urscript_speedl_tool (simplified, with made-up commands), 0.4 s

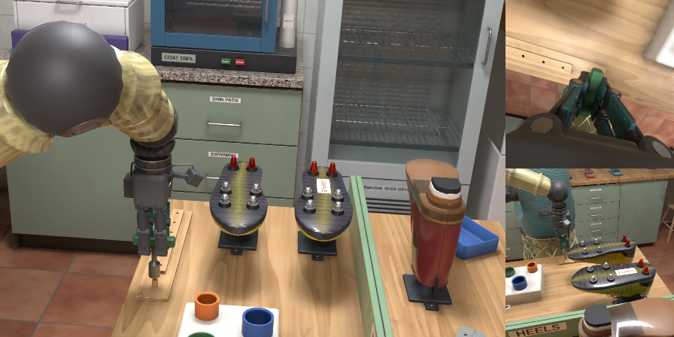R -145 661 1161, 1 100 0, -5 0 -100, 15. Camera 763, 2 40 92, 100 -5 0

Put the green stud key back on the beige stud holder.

speedl(in_tool([0.000, 0.001, 0.010, 0.00, 0.00, -0.01]), a=5)
rq_move(255)
